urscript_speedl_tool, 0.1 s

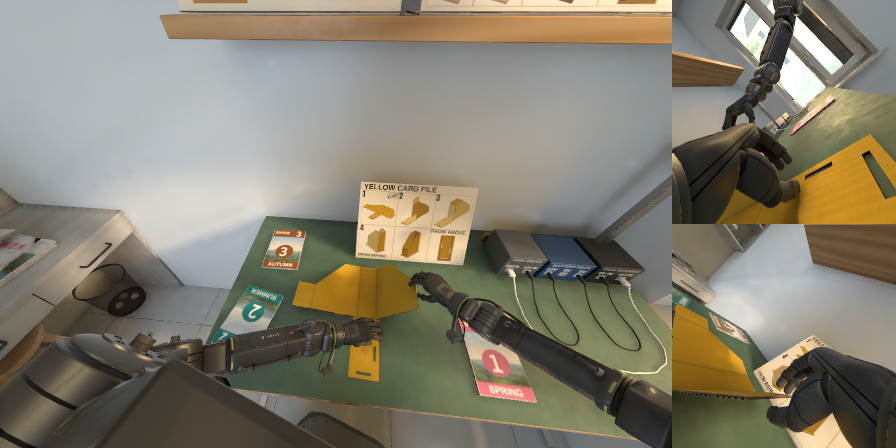R 242 618 346, -31 84 44, -48 -54 69, 24, tips 12 21 105, 18 58 105, 3 58 105, -10 58 102, -24 60 92. L 111 711 232, 57 82 10, -80 57 -15, 21, tips 12 -24 104, 18 -57 105, 3 -58 105, -10 -58 102, -23 -60 92. Base. Head 22 44. Camera 734, 0 70 71, 100 0 0

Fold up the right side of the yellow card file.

speedl(in_tool([-0.009, -0.006, -0.009, 0.00, 0.00, 0.00]), a=5) # right
rq_move(180) # right
set_thumb([0.000, 0.000, 0.000]) # right
set_index([0.000, 0.000, 0.000]) # right
set_middle([0.000, 0.000, 0.000]) # right
set_ring([0.000, 0.000, 0.000]) # right
set_little([0.000, 0.000, 0.000]) # right
speedl(in_tool([0.000, 0.000, 0.000, 0.00, 0.00, 0.00]), a=5) # left
rq_move(167) # left
set_thumb([0.010, 0.011, 0.000]) # left
set_index([0.000, 0.000, 0.000]) # left
set_middle([0.000, 0.000, 0.000]) # left
set_ring([0.000, 0.000, 0.000]) # left
set_little([0.000, 0.000, 0.000]) # left
set_base([0.000, 0.000, 0.00])
set_head([0.00, 0.00])
